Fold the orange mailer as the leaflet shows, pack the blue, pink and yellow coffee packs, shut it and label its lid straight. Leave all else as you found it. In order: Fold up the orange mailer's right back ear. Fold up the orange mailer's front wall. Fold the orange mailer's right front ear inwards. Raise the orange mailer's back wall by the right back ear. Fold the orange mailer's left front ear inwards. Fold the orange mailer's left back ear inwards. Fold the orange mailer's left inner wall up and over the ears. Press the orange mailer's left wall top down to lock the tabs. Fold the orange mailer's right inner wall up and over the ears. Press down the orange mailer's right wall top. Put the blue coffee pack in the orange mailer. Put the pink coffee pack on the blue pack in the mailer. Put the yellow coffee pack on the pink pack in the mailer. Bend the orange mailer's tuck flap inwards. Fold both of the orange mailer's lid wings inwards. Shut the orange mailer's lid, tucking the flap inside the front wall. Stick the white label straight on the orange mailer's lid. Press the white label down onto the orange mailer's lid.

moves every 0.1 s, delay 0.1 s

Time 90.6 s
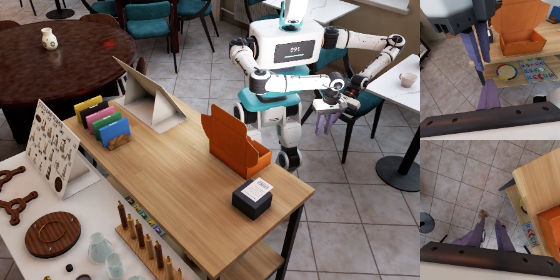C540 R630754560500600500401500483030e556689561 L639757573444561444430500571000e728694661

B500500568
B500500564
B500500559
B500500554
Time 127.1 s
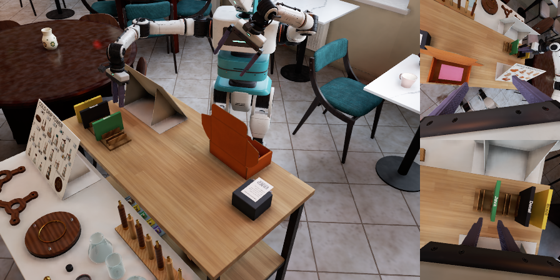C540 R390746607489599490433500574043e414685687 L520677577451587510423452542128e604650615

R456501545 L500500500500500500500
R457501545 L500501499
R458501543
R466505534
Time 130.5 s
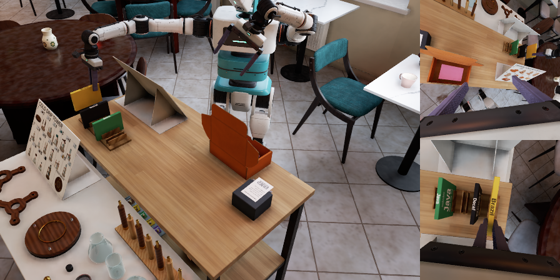C540 R355743638490599490433501574014e412687701 L520677577451587510423452542128e604650615

R529462469
R539479459
R544492454e505492481
R545499453
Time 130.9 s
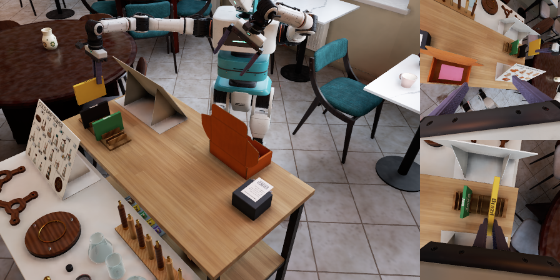C540 R368730624489599491433500575014e413682694 L520677577451587510423452542128e604650615

R546499453
R546499453
R545499453
R545499454
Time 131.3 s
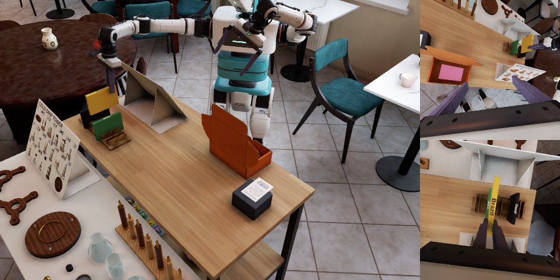C540 R388729603489599491433500574014e416679681 L520677577451587510423452542128e604650615

R545499454e519493463
R545498453e524493462
R545498453499500500500e529494459
R546499454e535495458
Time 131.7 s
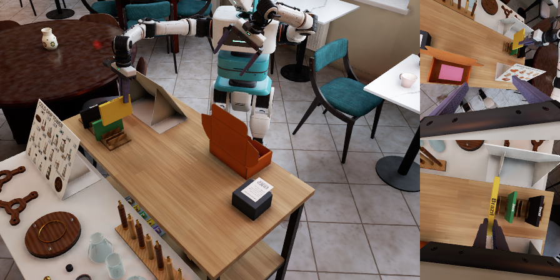C540 R408729583490599491433500575014e425677664 L520677577451587510423452542128e604650615

R548497457499500499500
R553490468495498496500
R559484482491495492500
R559477499488493488500
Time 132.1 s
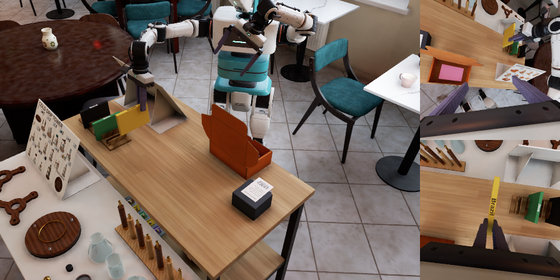C540 R431726566494599486432506573014e439675649 L520677576451587510423452542128e604650615

R557473512487492485500e469500533
R558471518486491484500e469501537
R560471520486491483500e474506533
R560469520486491483500e480507527
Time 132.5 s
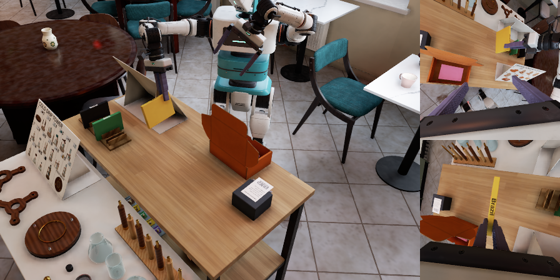C540 R460713572521591465428539558014e426676663 L520677577451587510423452542128e604650615

R560469520486491484500e484506524
R560469521486491484500
R560468521486491483500
R560468521486491483500
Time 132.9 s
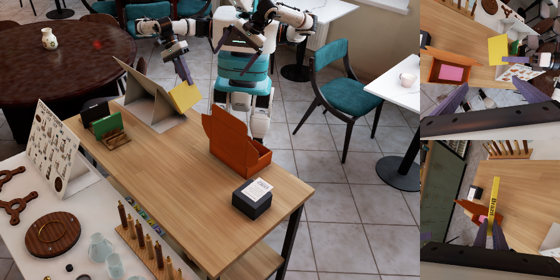C540 R483702579543577453433562541014e421678671 L520677577451587510423452542128e604650615

R559468521485491484500
R553471520487491486500e495505509
R543475517489493488500
R531482512492495491500
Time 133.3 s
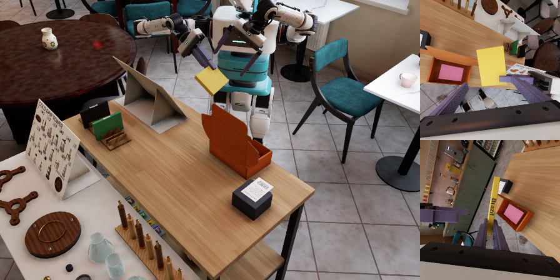C540 R508689587564555446445582519014e419681675 L520677577451587510423452542128e604650615

R520488508495496494500
R511493505497498497500
R505497503498499498500
R502499501
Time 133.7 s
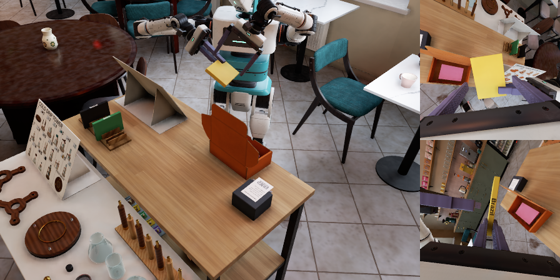C540 R516684590570546445451587511014e419682675 L520677577451587510423452542128e604650615

hold
hold
hold
L495509500501500499500
L490519500
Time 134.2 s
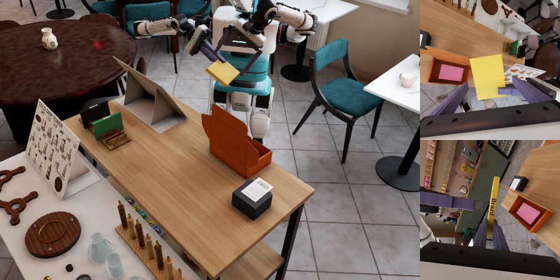C540 R516684590571546446452587510014e418682675 L520677577451587510423452542128e604650615

L488523500501500499500
L490520501500500499460
L493513502
L497506501500500500500
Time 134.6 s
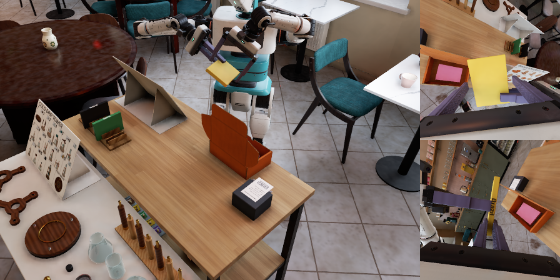C540 R516684590571546446452587510014e418682675 L516685577453588511422453542128e602654613

L499502500
hold
hold
R500499501499500500500
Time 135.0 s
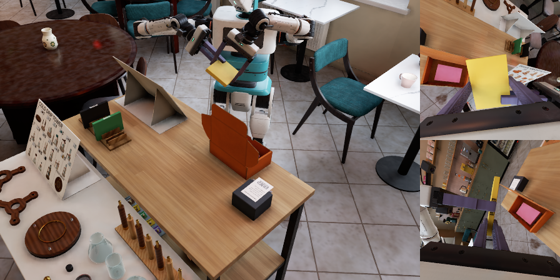C540 R516684590570546446452587510014e418682675 L515687577453588511422453542104e602655613

hold
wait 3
R500500500500500500526
hold
R500500500
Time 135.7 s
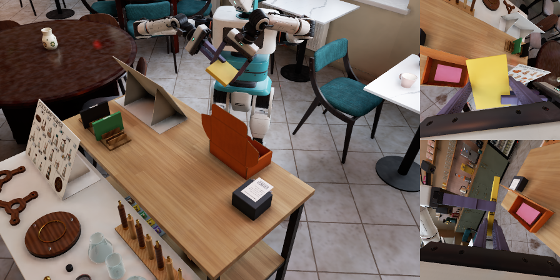C540 R516684590570546445451587510014e418682675 L515687577453588511423453542104e602655613

hold
hold
R500500500
R497498502
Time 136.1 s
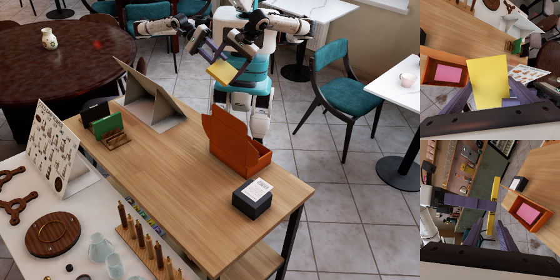C540 R516684590570546445451587510040e418682675 L515687577453588511422453542102e602655613

R480487515
R462478528501500501500 L502502501499502500500
R455483531505498510500 L513515504496515499500
R455493527511495519500 L526529504492528497500e515512493
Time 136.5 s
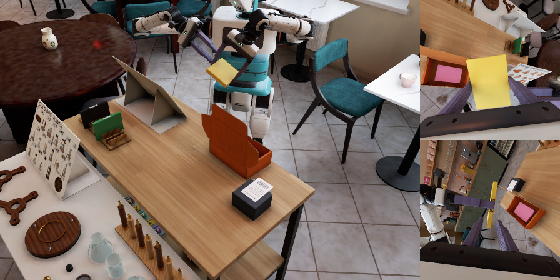C540 R505678598569548446449586511040e416683683 L516688578454588512424454546102e602655613

R456501522516493526500 L532538501491533496500e515514493
R454506522519493530500 L530538500490534496500e511515493
R455506521519494530500 L524539497490535496500e503517493
R460504518516494527500 L519540492490534496500e497516494
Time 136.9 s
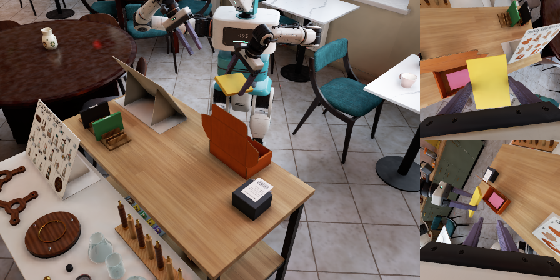C540 R485679608548581467420556522040e418673679 L528705578466592519456467583102e609661609

R472503512511496519500e513479488 L514542487490534496500
R485502507506498510500e507485497 L512542484490534496500
R493501503503499505500e504490500 L510543483489534496500
R497501501e502494502 L509543481489534496500
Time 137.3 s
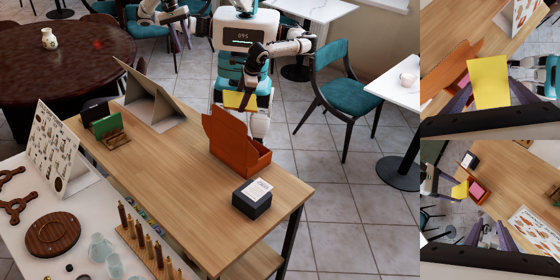C540 R475680613529594482408532524040e424664674 L535726571484597518510484598102e604671606

L509543480489535496500
L509542481490535497500
L509542481490534497500
R500500500500500501500 L507542481490532497500e499515498
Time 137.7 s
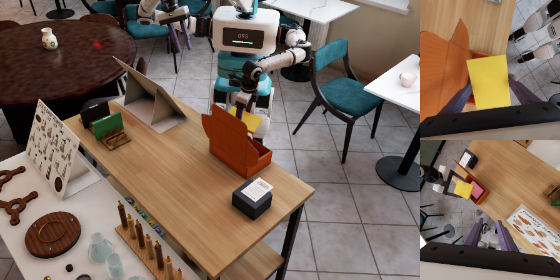C540 R474680613528594482408532524040e424663675 L539743564495599509553495585102e601677605

L501538484493522498500
L496533488496510499500
R500500500 L495527492498504499500
L497519494498503500500
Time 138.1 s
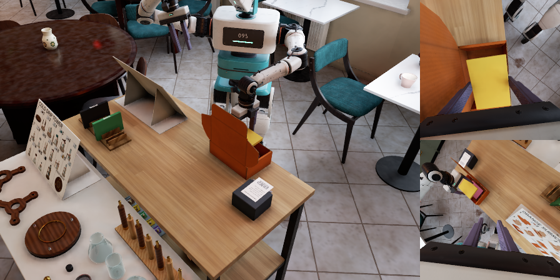C540 R474680613527595482408531524040e424663675 L539759557499600501574499567102e598685604

L498510497
L499505499
hold
hold
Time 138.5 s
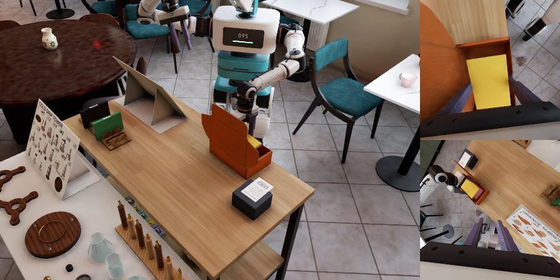C540 R474680613527595482408531524040e424663675 L538763556499600500575501566102e596688604

hold
L500513500500500499500
L500527500
L500534500
L500530499e495513501
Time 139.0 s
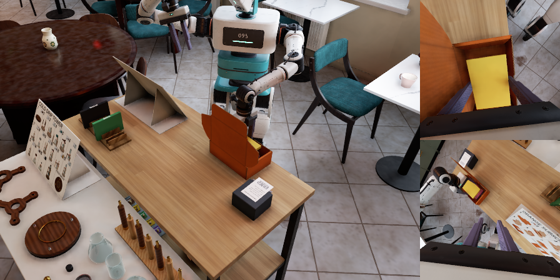C540 R474680613527595482408531524040e424663675 L538769556500600500575500566102e594692604

L500521500
L500511500500500500510
L500505500
L500502500
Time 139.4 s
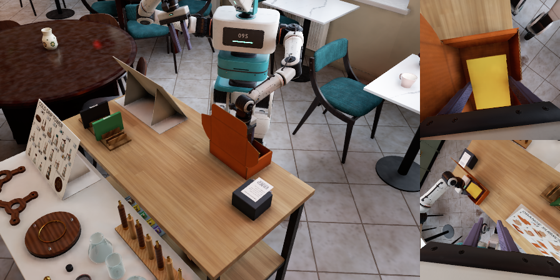C540 R474680613527595482408531524040e424663675 L538779556500600500575500566102e593696605

hold
hold
hold
hold
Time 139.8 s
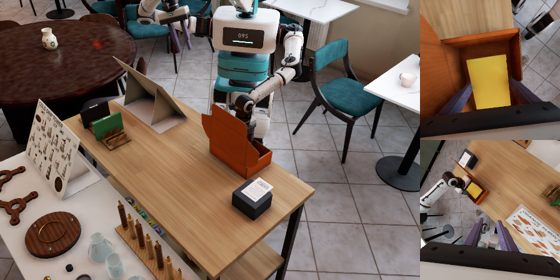C540 R474680613527595482408531524040e424663675 L538779556500600499575500566102e593696605

hold
hold
hold
L501472502
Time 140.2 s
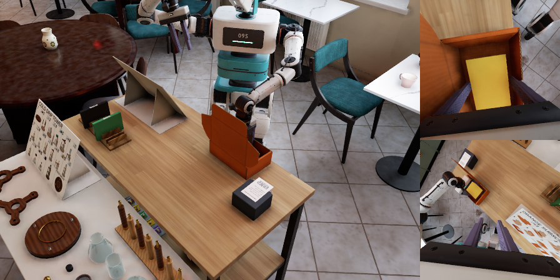C540 R474680613527595482408531524040e424663675 L538779556500600500575500566112e593697605

L504447505500498500500
L513448514499487500500e529466496
L522466526500474500500e543471499
L529478534501466500500e549478502
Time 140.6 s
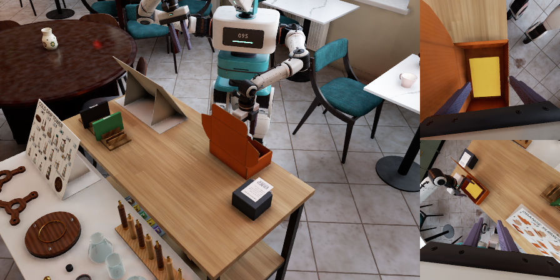C540 R474680613528594482408531524040e424663675 L542761561500600499566501575112e600687604

L532485539501463500500e548482505
L533487541501462500500e547484509
L533487541502462500500e544485512
L534488541502462500500
